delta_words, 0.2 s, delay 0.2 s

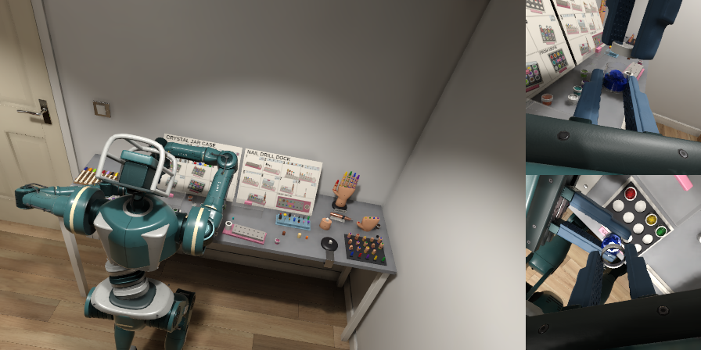R -322 1134 1255, -12 99 1, 59 6 81, 24. L -328 1181 1256, 99 0 16, 16 -1 -99, 23. Base. Camera 1369, 10 63 77, 99 -16 0

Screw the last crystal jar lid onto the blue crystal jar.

R left 7 down 2 away 2 ccw 1 tipleft 1 close 24 L right 0 close 22 B500500500
